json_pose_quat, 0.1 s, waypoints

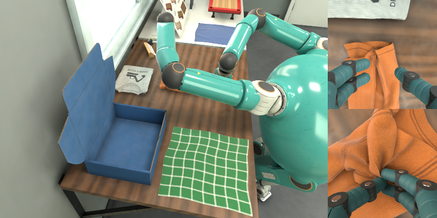R 358 108 38, 27 -32 -91, -96 -13 -24, 0, tips 0 -3 141, 12 6 145, -12 5 144. L 588 266 128, 12 -14 -98, 62 -76 18, 34, tips 0 26 146, 12 -25 147, -12 -25 147. Base. Camera -168 923 825, 53 -45 -72, -64 -77 1
{"right": {"position": [0.358, 0.108, 0.038], "rotation": [0.029, 0.721, -0.658, 0.213], "gripper": 0.000, "thumb": [0.000, -0.003, 0.141], "index": [0.012, 0.006, 0.145], "middle": [-0.012, 0.005, 0.144]}, "left": {"position": [0.588, 0.266, 0.128], "rotation": [0.084, 0.939, 0.333, 0.032], "gripper": 0.034, "thumb": [0.000, 0.026, 0.146], "index": [0.012, -0.025, 0.147], "middle": [-0.012, -0.025, 0.147]}, "base": [0.000, 0.000, 0.000]}

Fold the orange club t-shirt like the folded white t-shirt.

{"right": {"position": [0.357, 0.114, 0.036], "rotation": [0.030, 0.722, -0.658, 0.213], "thumb": [0.000, 0.019, 0.126], "index": [0.012, -0.014, 0.133], "middle": [-0.012, -0.014, 0.133]}, "left": {"position": [0.587, 0.266, 0.128], "gripper": 0.035, "thumb": [0.000, 0.027, 0.146], "middle": [-0.012, -0.025, 0.146]}, "base": [0.000, 0.000, 0.001]}
